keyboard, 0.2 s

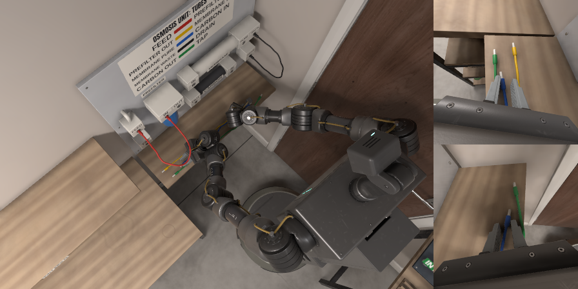R 156 1445 671, 33 73 60, 87 1 -49, 23. L -151 1442 383, -61 73 -33, -46 1 89, 22. Base. Camera 2321, 1 95 31, 100 -1 0

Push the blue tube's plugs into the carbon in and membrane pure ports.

L> x22
